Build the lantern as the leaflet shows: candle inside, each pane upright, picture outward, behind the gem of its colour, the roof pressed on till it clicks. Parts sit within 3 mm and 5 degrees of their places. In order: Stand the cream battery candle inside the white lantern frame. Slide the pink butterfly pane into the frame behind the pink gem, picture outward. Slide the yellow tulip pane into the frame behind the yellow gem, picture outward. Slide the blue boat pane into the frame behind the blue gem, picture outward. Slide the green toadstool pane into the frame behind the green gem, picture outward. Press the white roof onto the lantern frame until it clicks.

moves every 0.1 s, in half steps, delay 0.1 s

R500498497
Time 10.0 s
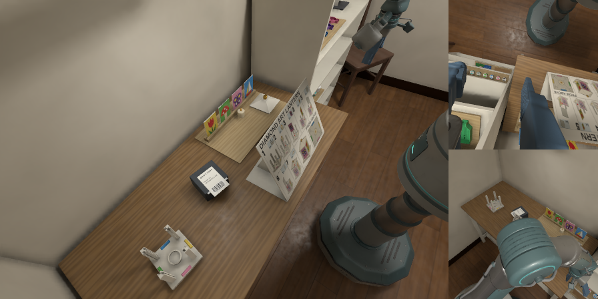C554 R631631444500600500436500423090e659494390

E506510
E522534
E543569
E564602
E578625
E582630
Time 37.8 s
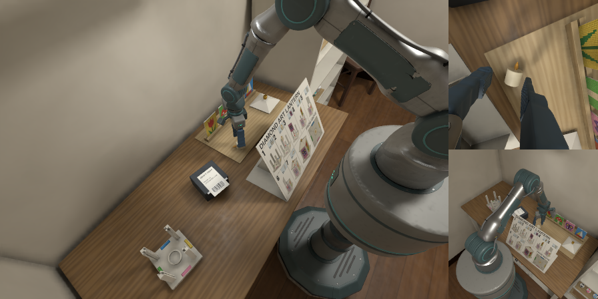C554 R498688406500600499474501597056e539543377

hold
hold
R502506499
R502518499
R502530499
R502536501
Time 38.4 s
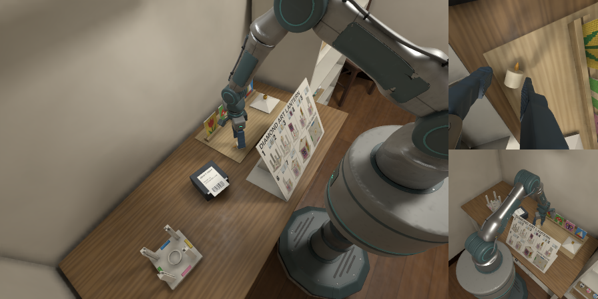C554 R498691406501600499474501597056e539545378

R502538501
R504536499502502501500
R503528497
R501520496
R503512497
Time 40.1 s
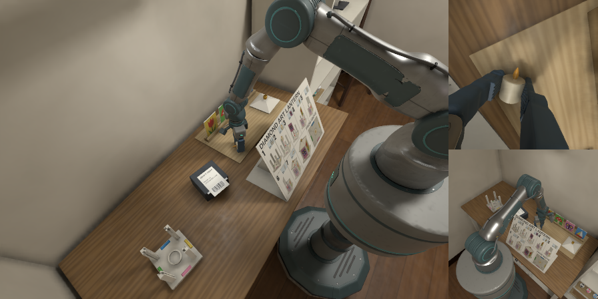C554 R498702405501600500475500597036e535554380

R502496499500500500504
R502496500
R502490500
R500480498500498502500
R500466494500490500500
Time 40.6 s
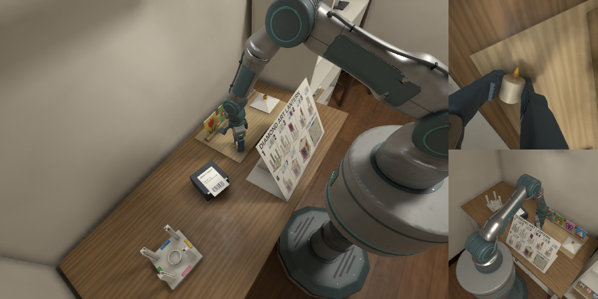C554 R498701405501600500475500597036e535552379

R496454491500480500500
R493446488500472500500
R492444487500470500500
R494454489500476500500
R497470492498484499500
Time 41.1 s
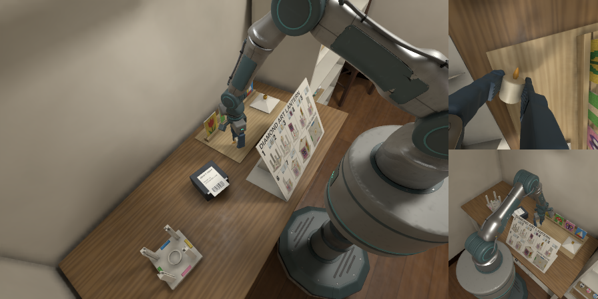C554 R497691403500600500458500591036e537545376

R500486496498492499500
hold
hold
hold
R486480483501492503500
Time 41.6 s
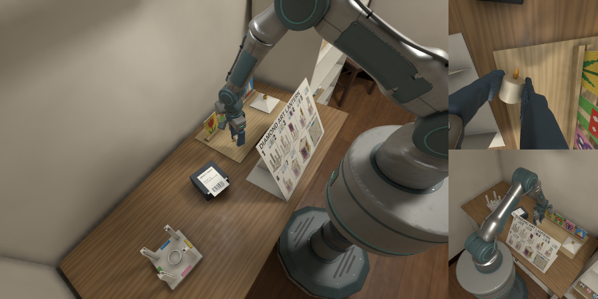C554 R496687402501600499452501587036e538542375

R472464464503480504500
R460452445504466505500
R461452435504456505500
R464454434502450504500
R469458436502448504500
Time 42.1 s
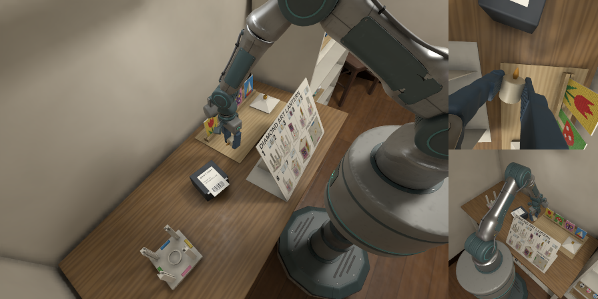C554 R488678391497600502431497572036e537536366

R475464436501448501500
R481468436501448502500
R483472437501450502500
R487476439503450501500
R491480441502450499500
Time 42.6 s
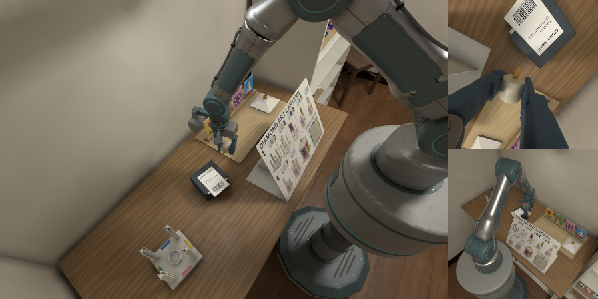C554 R481670375495600502406494534036e537529355

R493482444501450497500
R497484446501450494500
R498488446503448494500
R499490450504450492500
R501490452503450490500
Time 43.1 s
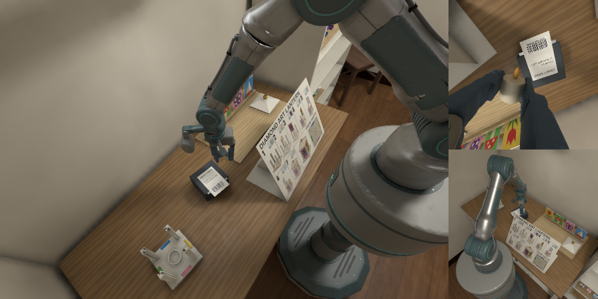C554 R479667360498600503401498488036e537527346

R503492454502450490500
R505494454502450490500
R505496455502452488500
R505498456502452486500
R508500458503452486500
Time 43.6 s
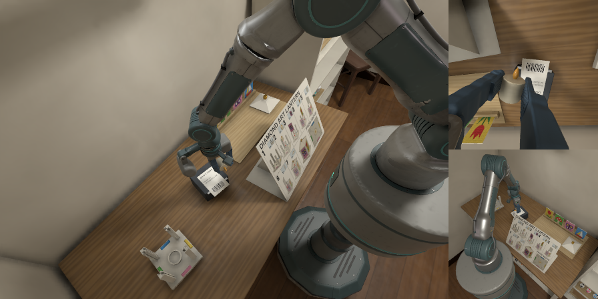C554 R479666349506600506416508447036e535527337

R510500461503452485500
R511500462504452485500
R510502462504452484500
R510502463506452482500
R512504465506454481500
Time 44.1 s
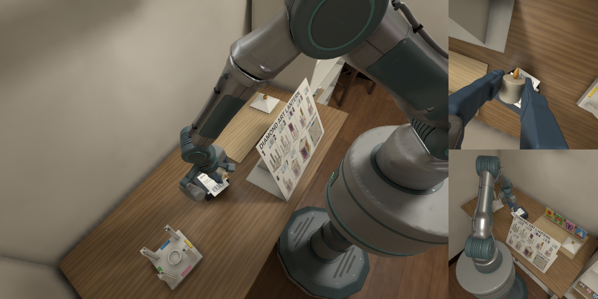C554 R481667339515598515448521417036e532530329

R510506466505454481500
R513506467506454479500
R514506469506454478500
R514508471506456479500
R514510470508456478500
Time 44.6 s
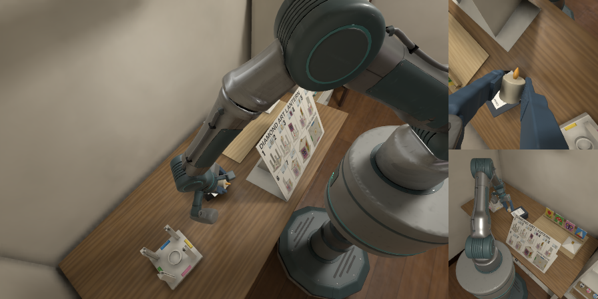C554 R484669329525592530494532405036e528536317

R514510472509456477500
R514512473509456475500
R514512474508458474500
R516514477510458473500
R516514476512458474500
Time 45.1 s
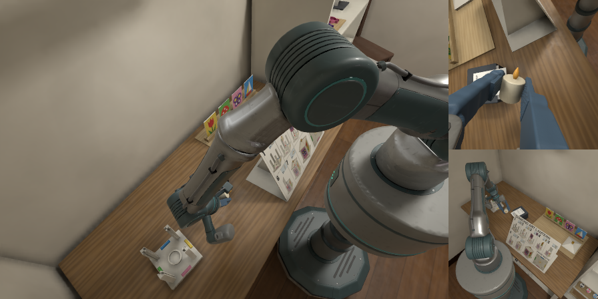C554 R486673323530583547538535414036e525545305

R518516477513458472500
R515516480513460471500
R516518481514462471500
R518520482515462469500
R519522483515462469500
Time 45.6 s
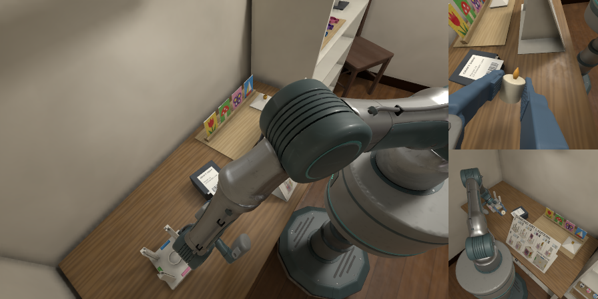C554 R489678318530570565570530436036e523554295

R518524483518464469500
R520526485519466469500
R521528486521466468500
R522532488521468467500
R523538490521470469500
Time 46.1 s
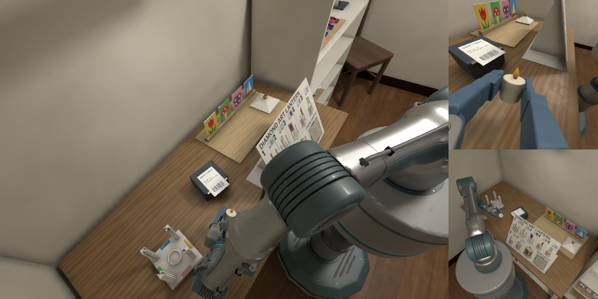C554 R494686313523547585594512468036e524574280

R524544493518474472500
R524544495516480477500
R518526498
R510508500503496495500
hold
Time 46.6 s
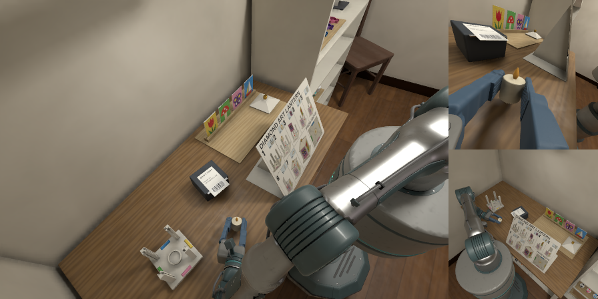C554 R498694312517534593598499483036e526588274

hold
R502506500
R502514500
R502518500
R502518500
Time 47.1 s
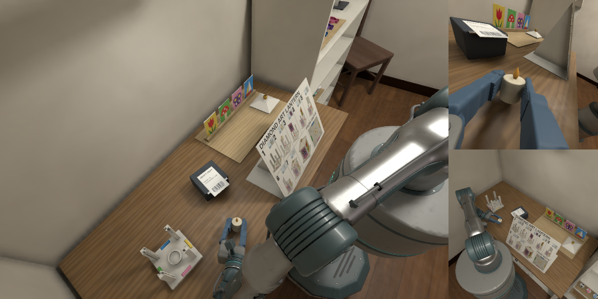C554 R498696312517534593599498483036e526590274

R502514502
R502508502
hold
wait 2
R502496500500500500519
hold
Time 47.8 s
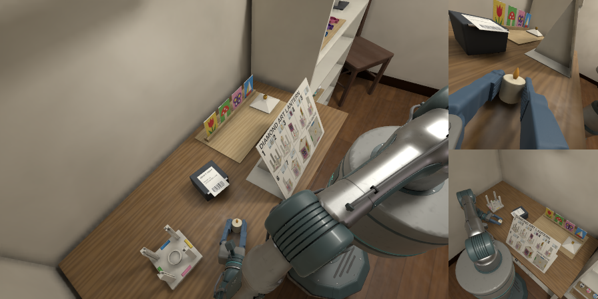C554 R498699312517534593599499483036e526593274

hold
hold
hold
hold
hold
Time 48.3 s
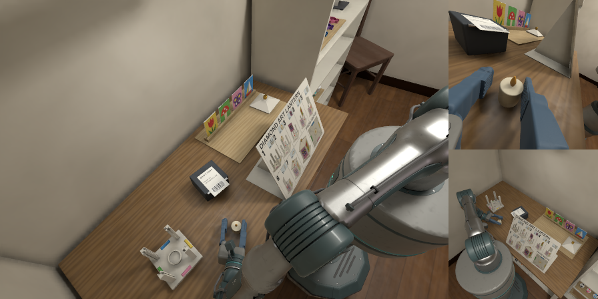C554 R498699312517534593599498483055e526593274

hold
R506498499
R508498499
R509480495498498502500
R504450485
R499430478488500502500
R498432476470506501500
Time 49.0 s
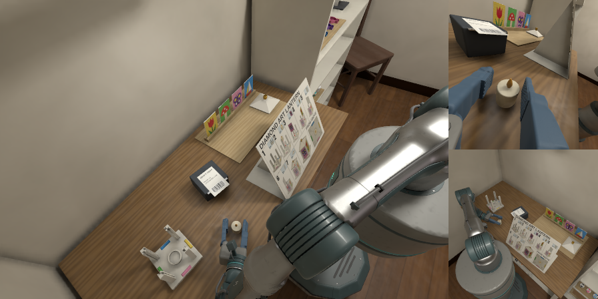C554 R499695311515535592599499484055e526588273

R499446480456512500500
R502462484452514501500
R502476488452516503500
R502482488452516505500
R502486489452516506500
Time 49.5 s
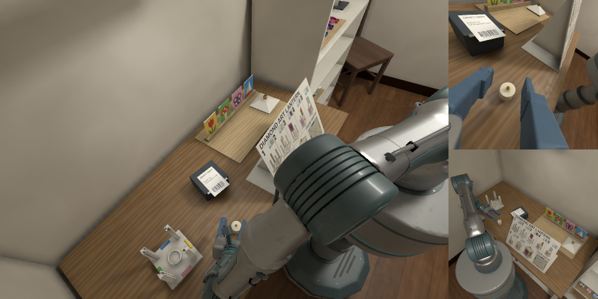C554 R498684306522564574597493477055e527561281

R502488491453516509500
R500492492453516512500
R500496492454518515500
R500500494457518516500
R501502496458518519500
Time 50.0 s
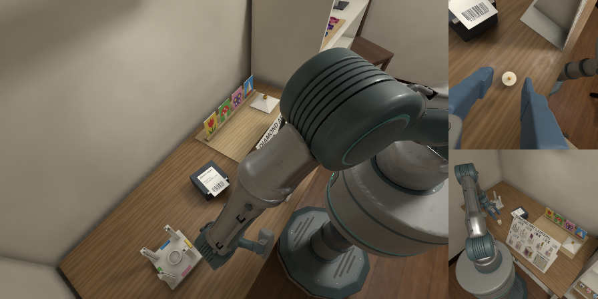C554 R498682303523590538594490467055e529542295

R501508497462518524500
R500512500465520526500
R499516503472518527500
R499522507480514523500
R499520507488510515500
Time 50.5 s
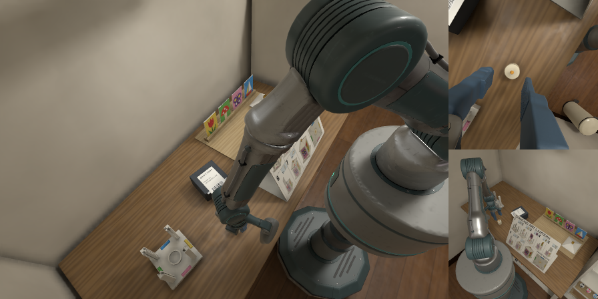C554 R498686303505600504588498453055e531534309

hold
hold
hold
hold
R503506501
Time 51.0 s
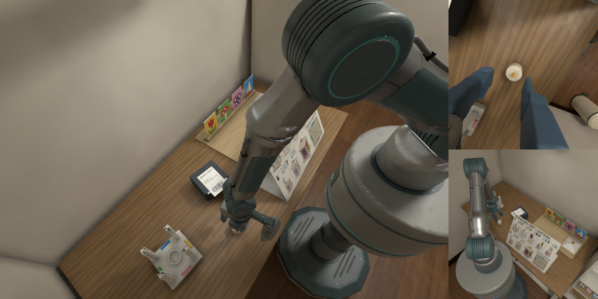C554 R497688304500600500587500450055e530534310

R504516502
R505532504
R506542506503500501500
R503546505
R500542504
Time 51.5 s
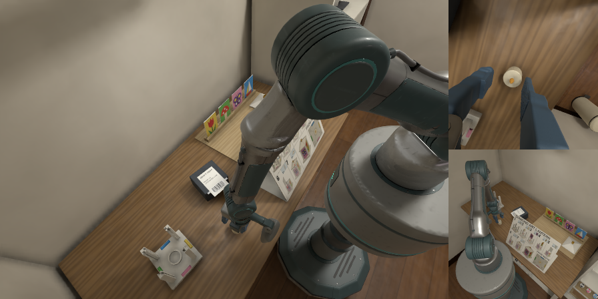C554 R498695305500600501587500450055e527539310

R498532504
R498520504
R501508502
hold
hold
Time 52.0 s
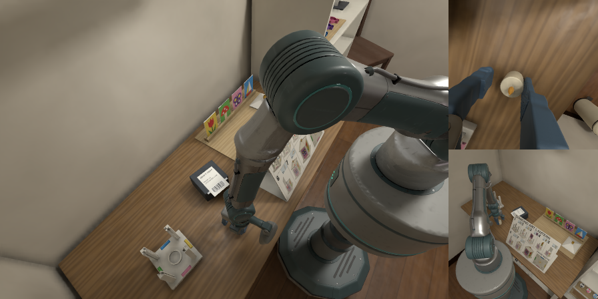C554 R497702305500600501587500450055e523546309

R503498501500500500475
hold
hold
R502496499
hold
hold
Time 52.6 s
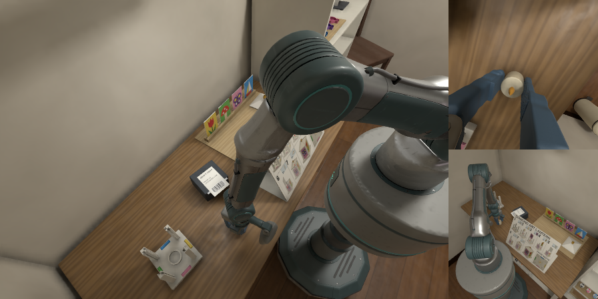C554 R497702305500600501587500450036e523546309

R503496501
R503486501500500500490
R503470501
R503444501
R501422497
R486408492500502500500
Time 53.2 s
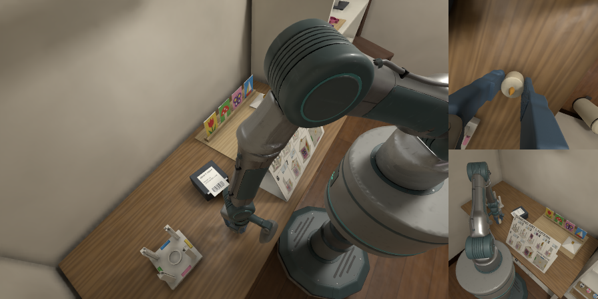C554 R497697305500600501587500450036e526541310

R470406485500504500500
R444418475500508500500
R426434465500510500500
R414444459500510500500
R412448459500510500500
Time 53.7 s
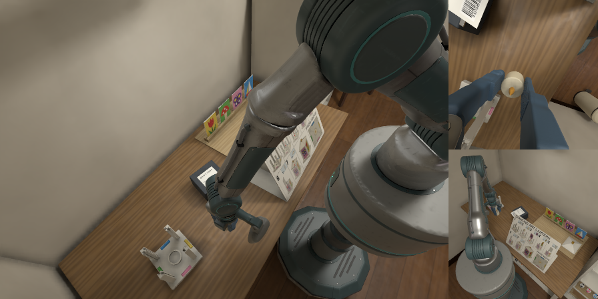C554 R484675299500600501584500445036e534530309

R413448460498512501500
R414448460498512501500
R413446459500512503500
R416448459500510503500
R415448461500510503500
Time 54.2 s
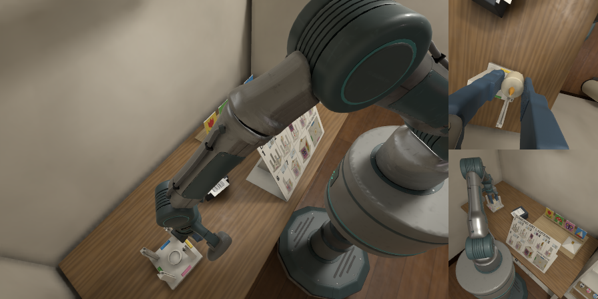C554 R463663290501600501578500438036e531534306

R417454463500510500500
R430482468500510500500
R448516474499508501500
R474532486
R492528494
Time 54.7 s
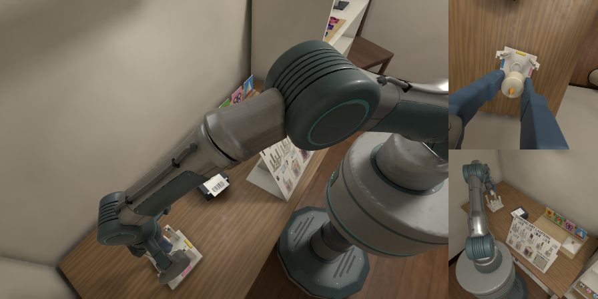C554 R443657281501600501573500431036e524548302

R503514500
hold
hold
R503508500
R503524500
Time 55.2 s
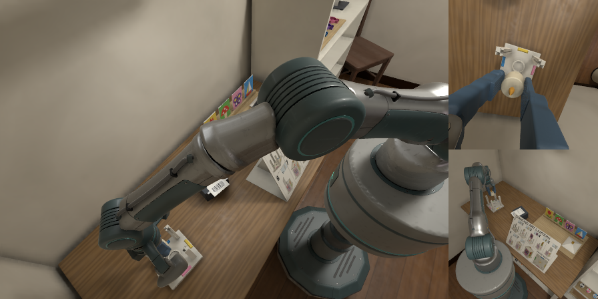C554 R442661281500600500572500431036e523551302

R501550499
R501568499
R503582500
R504586501
R503584500500500503500
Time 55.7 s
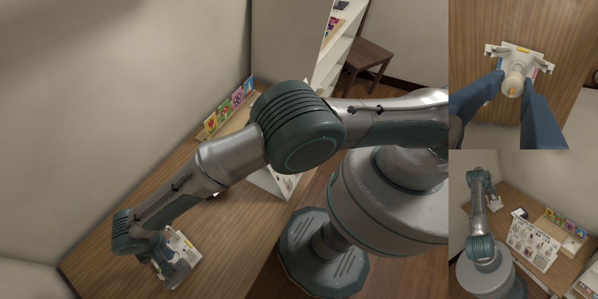C554 R442675280501600501572500431036e520560301

R503578500
R504558499
R504536501
R503514500
hold
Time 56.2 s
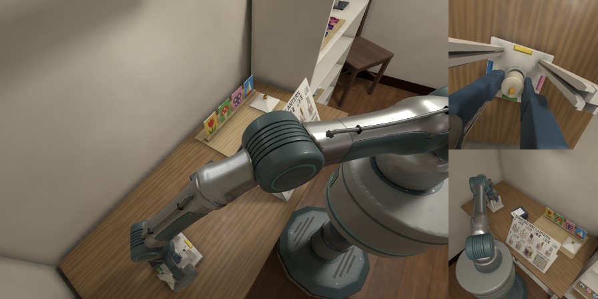C554 R442693280500600501572500431036e517573300

R503496500
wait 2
R503498500
R503502500
R503508500
R503510500
